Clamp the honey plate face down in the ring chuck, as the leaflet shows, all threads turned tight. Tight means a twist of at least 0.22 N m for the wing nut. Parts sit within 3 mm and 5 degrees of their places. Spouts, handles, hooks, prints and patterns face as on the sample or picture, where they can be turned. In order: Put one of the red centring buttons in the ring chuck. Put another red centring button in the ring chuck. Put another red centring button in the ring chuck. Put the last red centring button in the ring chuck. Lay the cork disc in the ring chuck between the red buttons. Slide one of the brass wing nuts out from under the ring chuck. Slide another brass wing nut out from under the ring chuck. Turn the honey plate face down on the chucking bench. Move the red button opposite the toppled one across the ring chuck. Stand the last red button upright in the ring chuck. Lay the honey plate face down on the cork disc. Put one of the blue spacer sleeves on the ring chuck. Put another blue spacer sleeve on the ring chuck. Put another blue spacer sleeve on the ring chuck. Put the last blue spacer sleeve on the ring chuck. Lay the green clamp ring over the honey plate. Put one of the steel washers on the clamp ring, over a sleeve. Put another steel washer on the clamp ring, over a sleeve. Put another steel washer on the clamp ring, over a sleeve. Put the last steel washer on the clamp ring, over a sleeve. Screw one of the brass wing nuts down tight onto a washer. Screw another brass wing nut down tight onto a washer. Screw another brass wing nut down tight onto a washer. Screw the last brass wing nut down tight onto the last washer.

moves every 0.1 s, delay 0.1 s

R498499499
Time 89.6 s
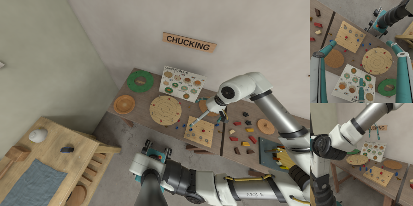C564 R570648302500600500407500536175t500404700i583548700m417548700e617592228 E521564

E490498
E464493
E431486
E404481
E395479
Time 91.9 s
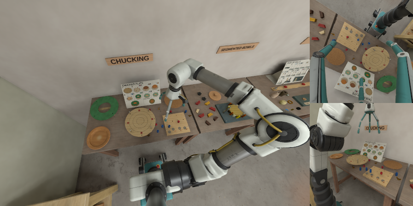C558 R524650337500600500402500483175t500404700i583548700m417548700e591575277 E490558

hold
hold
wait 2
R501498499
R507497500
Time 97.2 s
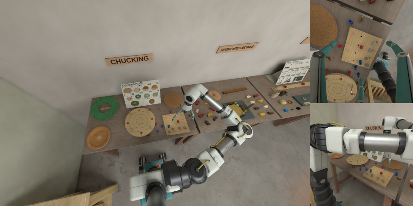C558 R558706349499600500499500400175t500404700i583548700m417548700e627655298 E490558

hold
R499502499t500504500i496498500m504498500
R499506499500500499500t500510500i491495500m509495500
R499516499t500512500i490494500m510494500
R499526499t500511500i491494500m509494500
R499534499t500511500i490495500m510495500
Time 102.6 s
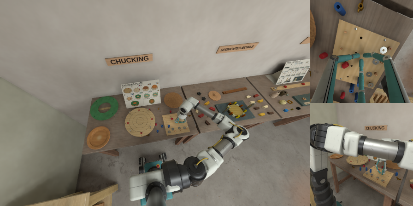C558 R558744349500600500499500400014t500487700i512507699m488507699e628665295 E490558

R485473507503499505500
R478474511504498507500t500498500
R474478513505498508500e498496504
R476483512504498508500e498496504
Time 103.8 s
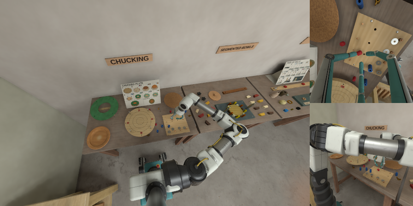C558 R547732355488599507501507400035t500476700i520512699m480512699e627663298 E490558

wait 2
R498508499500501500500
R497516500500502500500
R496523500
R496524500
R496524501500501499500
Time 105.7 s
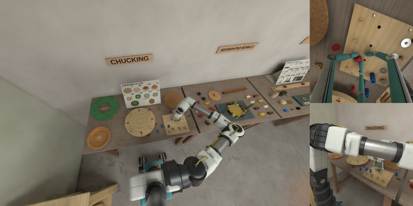C558 R545747356489599506499506400027t500482700i518511699m483510699e625668300 E490558

Rt500507497i490494497m509494496
Rt500510496i486492496m511492495
Rt500510497i489494497m512491496
Rt500510497i493496498m512490496
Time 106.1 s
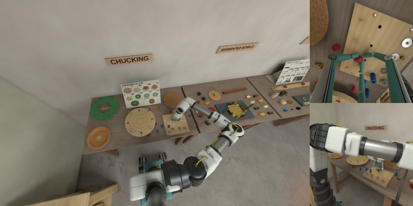C558 R545747356489599507499507400016t500485698i510506696m487510698e625668300 E490558

Rt500511497i495497499m512488495
Rt500512496i495497498m513486494
Rt500513496i494497497m514485493
R499497499t500514496i493496497m516484493
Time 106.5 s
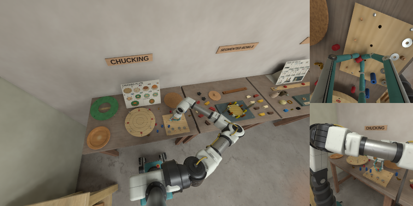C558 R545747356488599507499507400011t500486698i505503695m488510699e625668299 E490558

R499489499t500513496i494497497m515484493
R499478499500501500500i495498498m514484493
R495469500497504501500t500512496i496499498m512484493
R490466500491509502500t500511497i497499499m511484494
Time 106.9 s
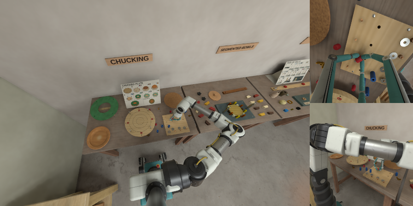C558 R545744356489599507499507400011t500486698i504503695m488510699e625667299 E490558

R483473501483516504500t500510497m510484495
R477481503476523505500
R473489503472527506500i498500499m509485495
R472492503470529506500t500510497e474510528
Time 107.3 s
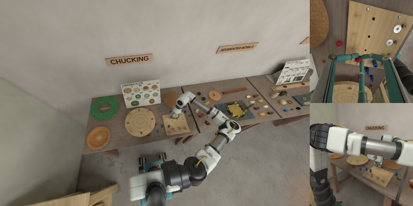C558 R540736356484598491481488403011t500485699i504503695m487509699e621667305 E490558

R472494502469530506500i499500500
R472494501469531506500t500511497i498499499m511484494
R473495501469531506500t500513496i495497498m513483493
R473495501469531506500t500514495i493496497m515482492
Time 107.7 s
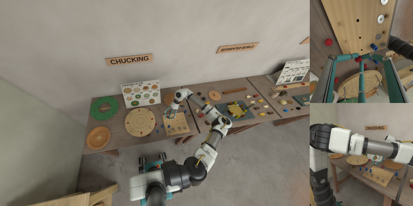C558 R531733354471590466454456423012t500485699i504503695m486509699e613671313 E490558

R473496500469530506500i495497498m514482492
R473496500469530507500t500513496i497498499m513483493
R474497499469530507500
R474497498469531507500
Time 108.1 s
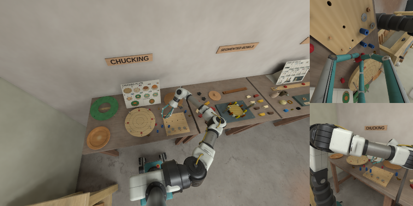C558 R521731354451573451438432461011t500485699i503502695m486508699e608676316 E490558

R474497497469531506500t500510497i500501500m510485494
R474497497469531506500t500508498i503502501m508487496
R474497496469531506500m508488496
R473497495469531507500t500509497i501500500m510489495
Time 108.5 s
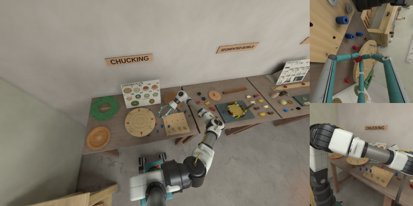C558 R511729353430552450437422507013t500484699i505504695m486508699e608683313 E490558

R473497495469531507500t500510497
R473496494469530507500
R473496494469530507500t500512496i497498499m512486494
R472496493470530506500t500513495i495497498m514485493
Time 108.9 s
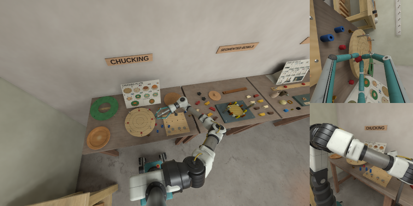C558 R502727353413531463453429552013t500485699i505503695m486509699e613689306 E490558

R475496494472528506500t500514495i494496497m515484492
R479497494477523505500i495497498m515483492
R486498495484516503500t500515495i494497497m517482491
R492498497t500511497i500500501m512485494
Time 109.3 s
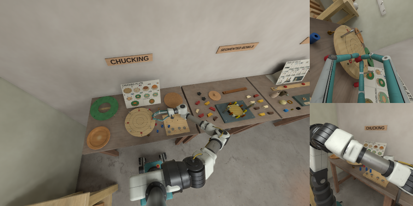C558 R493725353403517482476446581011t500485699i503502694m486509699e618693297 E490558

hold
hold
R499499499500500501500m511486494
Rt500509497i501501500m510486495
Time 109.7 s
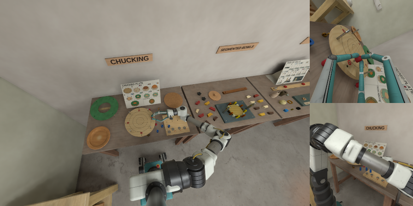C558 R492725353402516487480450585012t500485699i504503696m486508699e620693295 E490558

Rt500508497m509487495
Rt500508498i502501500
Rt500511497i500499500m510488495
Rt500512496i497498498m513486494
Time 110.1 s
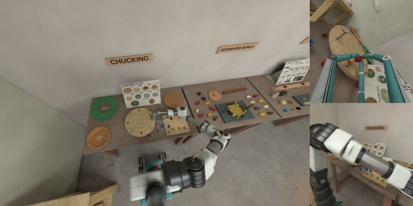C558 R492725353402515486481450585013t500484699i506504696m486508699e619693295 E490558

Rt500513496i496497498
Rt500512496i497498499
Ri499500500m512486494
hold
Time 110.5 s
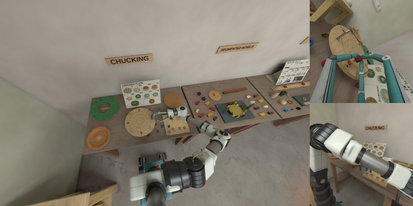C558 R492725353402515486481450585011t500485699i504502695m486508699e619694295 E490558

Rt500511497i500501500m511486494
hold
hold
R498502499497500498500
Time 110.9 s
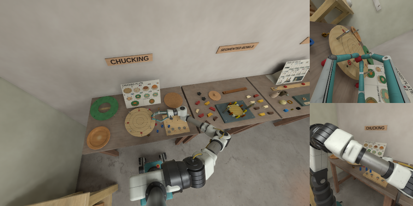C558 R492725353402515486481450585012t500485699i504503695m486508699e619694295 E490558

R498506498495500498500i499499500m511487495
R498509498495500498500i500499500
R499509499
R499506499498500499500t500508497i502501500m510487495
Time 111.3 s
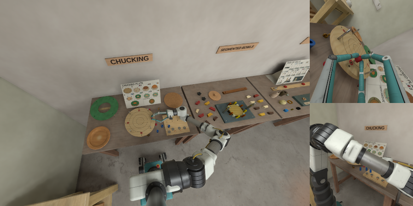C558 R492727352402516486480454587012t500485699i505503695m486509699e619694295 E490558

Rt500508498i502502501m509487495
Rt500509497i501500500m510488495
Rt500511496i497498499m512487494
Rt500512496
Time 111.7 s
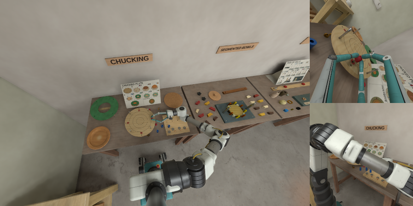C558 R492729353402516485480456587013t500484699i506504696m486508699e618694296 E490558

Ri496498498m513486493
R500500499i498499499m513485493
R500502499i499500500
R500504499i499500500
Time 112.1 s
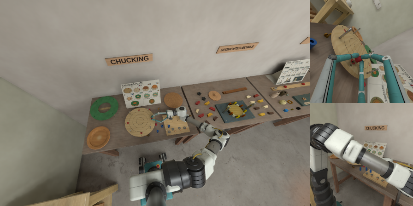C558 R492729353402517485479456587011t500485699i504502695m486509699e618694296 E490558

R500506498m513484493
R500506498
R500505498
Rm512484494
